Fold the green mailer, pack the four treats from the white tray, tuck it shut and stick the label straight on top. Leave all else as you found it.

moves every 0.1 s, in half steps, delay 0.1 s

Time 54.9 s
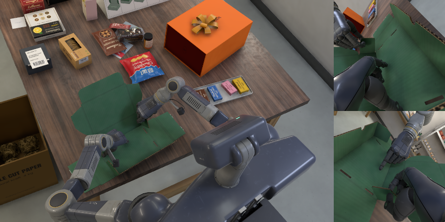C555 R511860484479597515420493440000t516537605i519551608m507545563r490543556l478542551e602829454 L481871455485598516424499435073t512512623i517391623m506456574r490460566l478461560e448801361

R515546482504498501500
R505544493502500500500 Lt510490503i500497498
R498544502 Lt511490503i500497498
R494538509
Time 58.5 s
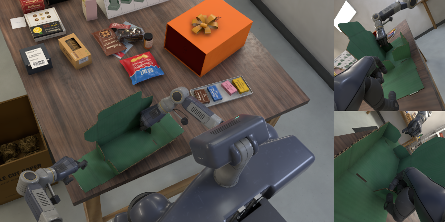C555 R513866481477596518421492439000t516537605i519551606m507545562r490543556l478542551e604834448 L447860418528593525432538437030t516484607i516422607m506456574r490460566l479461560e451810329

R507524507485500516500 L505560521498508500500
R509524507485500516500 L515552519e506512525
R509524507490500511500 L532526525500500502500e505510509
R507524507 L543494533e502504498
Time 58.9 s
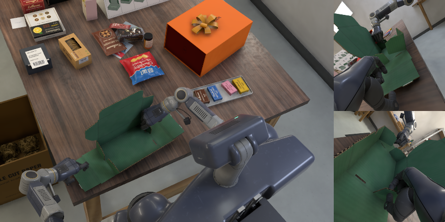C555 R513866481465593509423477440000t516537605i519551607m506547562r490543556l478542551e605835445 L449872422529593523429537440030t516484607i516422607m506456574r490460566l479461560e452813336

L549462536495500505500
R500524498498500500500 L551440538490500511500
R497524491504500490500e500498502 L551432538487500516500t499496499
R494524487509498481500e498494510 L555436539487502516500
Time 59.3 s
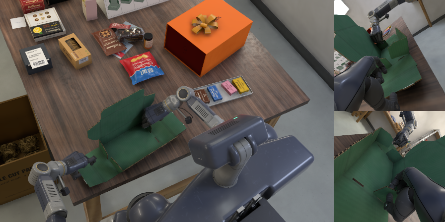C555 R514866483466593510422478441000t516536605i519551607m506546562r490543556l478542551e606834446 L456862428522596519428529438033t517487608i516422607m506456574r490460566l479461560e449807335

R492524487512498478500e494492511 L553442539488502514500t498496499
R492524487513498480500 L551446538490500513500
R496524487508498487500 L553452539493500509500e482458538
L547458534t499498499e487466534
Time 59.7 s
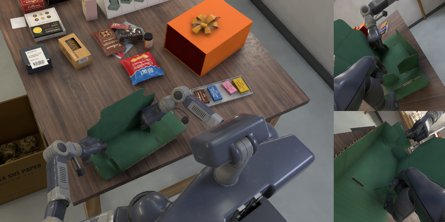C555 R513866482478596520420494440000t517536605i519551607m507545562r490543556l478542551e605832449 L467851436512599510424516437029t516483607i516422607m506456574r490460566l479461560e444798342

L504466503
L455474465503500496500t500499499
L428486440507500491500
L425498434510500487500t500502500e513522443
